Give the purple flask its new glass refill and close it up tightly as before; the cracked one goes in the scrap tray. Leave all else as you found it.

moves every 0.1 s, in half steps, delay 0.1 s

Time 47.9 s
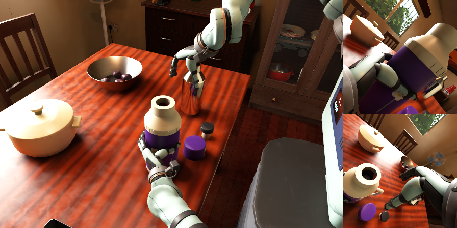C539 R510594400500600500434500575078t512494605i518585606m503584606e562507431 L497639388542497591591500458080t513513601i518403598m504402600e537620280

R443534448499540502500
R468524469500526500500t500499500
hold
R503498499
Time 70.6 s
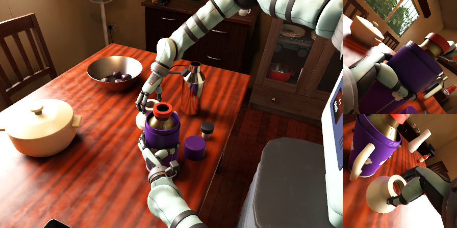C539 R487638424501600499425500434058t513504605i518576606m503575605e556543438 L497639388542497591591500458080t513513602i519403598m504403600e537620280

R502570494502522501500
R502544494
R501526496
R502516497
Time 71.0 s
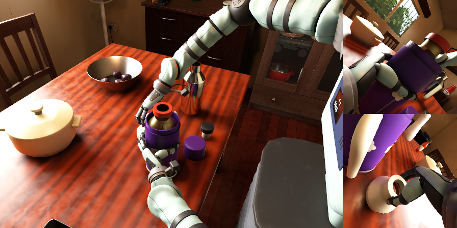C539 R487652424501600500417500445058t513504605i518576606m503575605e555555437 L497639388542497591591500458080t513513602i519403598m504403600e537620280

R502506497
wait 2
Rt500516499i499490500m501494499
Rt500499500i500499500m500499500
Ri500501500m500501500
Rt500499500i500502500m500502500
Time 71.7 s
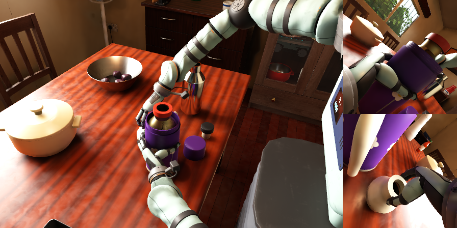C539 R487653424500600500417500444060t513503605i518576606m503575605e555557437 L497639388542497591591500458080t513513602i519403598m504403600e537620280

Rt500499500i500502500m500503500
R501494498t500499500i500503500m500503500
R501474498t500492500i500507500m500508500
R501450498t500490499i500510499m500510500
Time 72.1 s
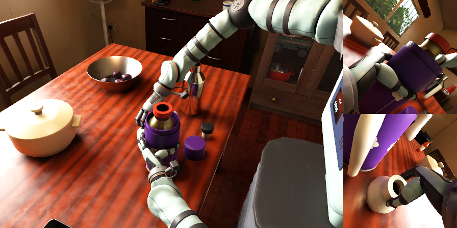C539 R487653424500600500417500444066t513500605i518579606m503579605e555557437 L497639388542497591591500458080t513513602i519403598m504403600e537620280

R502424497500506500500i500507499
R501406496500514500500
R503400492500518500500m501501500
R503400488500518500500
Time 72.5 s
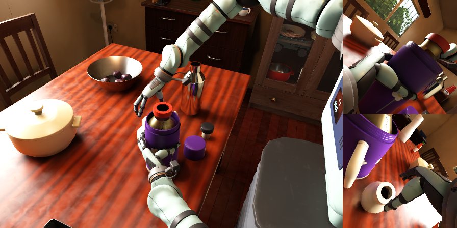C539 R487636423500600500413500450081t513491604i518588605m503588605e557542439 L497639388542497591591500458080t513513602i519403598m504403600e537620280

R505402482498518499500
R508402474498520499500
R512406464501522498500
R514414457501524498500t500502501i500497501m500498500
